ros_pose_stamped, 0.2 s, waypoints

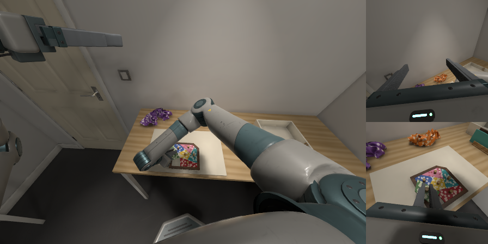R 524 -82 956, 42 -59 -69, -84 -54 -6, 13. L 552 77 1558, 67 -70 -24, -72 -69 2, 128. Camera 133 -21 1637, 66 -20 -73, -29 -96 0
right_pose: {position: {x: 0.5243, y: -0.0823, z: 0.9564}, orientation: {x: 0.800, y: -0.453, z: 0.357, w: 0.164}}
right_gripper: {position: 0.0129}
left_pose: {position: {x: 0.5517, y: 0.0775, z: 1.5575}, orientation: {x: 0.727, y: -0.303, z: 0.564, w: 0.249}}
left_gripper: {position: 0.1280}

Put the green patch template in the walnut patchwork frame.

right_pose: {position: {x: 0.5080, y: -0.0882, z: 0.9557}, orientation: {x: 0.748, y: -0.539, z: 0.332, w: 0.199}}
right_gripper: {position: 0.0084}
left_pose: {position: {x: 0.5516, y: 0.0772, z: 1.5577}, orientation: {x: 0.727, y: -0.304, z: 0.564, w: 0.249}}
